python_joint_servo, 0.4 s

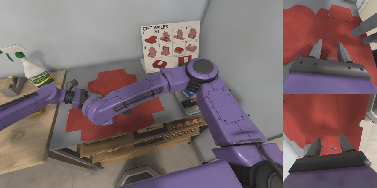R joints 100 8 81 109 -76 -101 42, 417 76 53, 41 1 -91, -91 -3 -41, 60. L joints 95 58 68 96 -11 -56 109, 525 135 44, 3 -85 -53, -100 -4 0, 50. Torso joints 679. Base. Head -12 51. Camera 125 -16 549, 61 -13 -78, -21 -98 0
right.servo_j([1.744, 0.137, 1.415, 1.899, -1.325, -1.762, 0.739])
right.gripper.move(0.060)
left.servo_j([1.661, 1.017, 1.180, 1.671, -0.196, -0.976, 1.900])
left.gripper.move(0.050)
torso.move(0.679)
base.move(0.000, 0.000, 0.000)
head.move(-0.214, 0.892)

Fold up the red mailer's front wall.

right.servo_j([1.708, 0.122, 1.375, 1.890, -1.388, -1.726, 0.744])
left.servo_j([1.645, 1.015, 1.176, 1.665, -0.193, -0.968, 1.877])
head.move(-0.212, 0.892)
